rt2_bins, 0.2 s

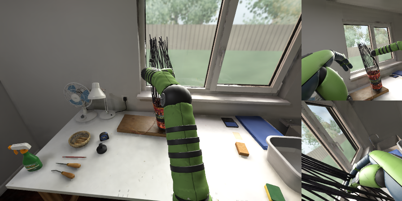R 702 -770 538, 60 -70 -37, -72 -68 12, 0, tips 14 43 145, 22 47 144, 5 45 143. L 666 149 559, -15 -72 -68, -42 67 -61, 118, tips 15 27 141, 23 -110 144, 6 -110 144. Head -40 29. Camera 44 -59 841, 67 -56 -49, -64 -77 0

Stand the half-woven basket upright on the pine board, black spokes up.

0 117 124 126 131 123 118 254 128 128 128 128 128 128 128 128 128 128 128 128 128 128 128 0 128 128 128 128 128 128 128 128 128 128 128
